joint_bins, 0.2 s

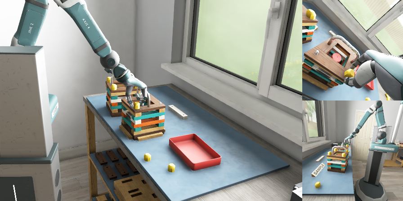R joints 77 12 137 -7 -5, 173 -427 178, -4 -3 -100, 29 -96 2, 18, tips 15 24 124, 15 69 126, 7 44 74. Torso joints 663. Base. Camera -1079 -396 714, 92 -7 -38, -6 -100 3

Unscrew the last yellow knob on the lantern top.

134 128 139 109 211 17 128 136 128 128 123 128 128 128 128 128 128 128 128
